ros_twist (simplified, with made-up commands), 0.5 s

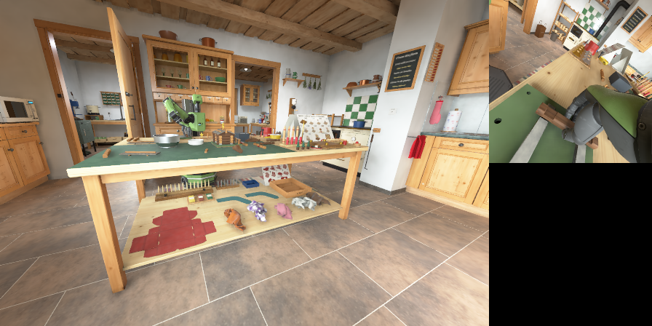R 488 -369 797, 0 1 -100, 35 93 2, 15, tips 15 31 125, 24 61 125, 6 61 125, -10 42 56. Base. Camera 2132 -1091 988, -70 66 -27, 68 73 2

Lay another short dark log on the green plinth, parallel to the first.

twist: {linear: {x: 0.000, y: 0.000, z: 0.009}, angular: {x: 0.00, y: 0.00, z: 0.00}}
gripper: {position: 0.000}
thumb: {thumb_x: 0.000, thumb_y: 0.000, thumb_z: 0.000}
index: {index_x: 0.000, index_y: 0.000, index_z: 0.000}
middle: {middle_x: 0.000, middle_y: 0.000, middle_z: 0.000}
ring: {ring_x: 0.000, ring_y: 0.000, ring_z: 0.000}
cmd_vel: {linear: {x: 0.000, y: 0.000}, angular: {z: 0.000}}
